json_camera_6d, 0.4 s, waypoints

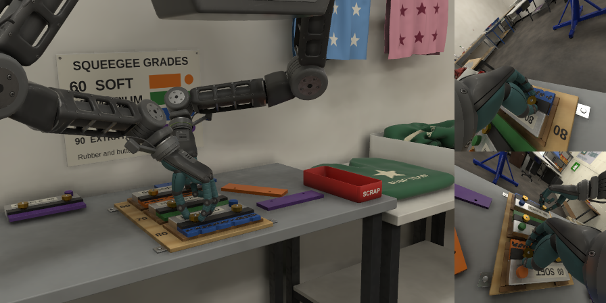R -97 79 1257, 4 98 21, 13 20 -97, 29, tips 15 26 124, 24 70 125, 6 70 125, -10 40 67. L -69 131 1013, 3 98 21, -98 -1 18, 18, tips 15 -30 124, 24 -63 125, 6 -63 125, -10 -41 65. Base. Camera 1236, -3 -98 -21
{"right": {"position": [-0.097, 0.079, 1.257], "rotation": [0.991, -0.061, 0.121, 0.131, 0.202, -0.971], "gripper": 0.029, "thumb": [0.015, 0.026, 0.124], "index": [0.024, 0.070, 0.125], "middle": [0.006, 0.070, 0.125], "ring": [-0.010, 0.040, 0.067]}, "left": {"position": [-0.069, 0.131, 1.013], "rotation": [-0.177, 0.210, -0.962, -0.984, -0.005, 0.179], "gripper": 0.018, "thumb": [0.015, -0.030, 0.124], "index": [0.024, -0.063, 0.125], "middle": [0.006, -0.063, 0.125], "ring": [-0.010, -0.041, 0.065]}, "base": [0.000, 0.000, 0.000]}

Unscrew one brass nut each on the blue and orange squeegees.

{"right": {"position": [-0.097, 0.079, 1.258], "rotation": [0.890, 0.060, -0.452, -0.454, 0.202, -0.868], "gripper": 0.031, "thumb": [0.015, 0.023, 0.124], "index": [0.024, 0.069, 0.125], "middle": [0.006, 0.069, 0.125], "ring": [-0.010, 0.040, 0.066]}, "left": {"position": [-0.068, 0.132, 1.014], "rotation": [0.415, 0.171, -0.893, -0.909, 0.112, -0.401], "gripper": 0.002, "thumb": [0.017, -0.047, 0.118], "index": [0.023, -0.055, 0.123], "middle": [0.006, -0.054, 0.122], "ring": [-0.010, -0.041, 0.060]}, "base": [0.000, 0.000, 0.000]}
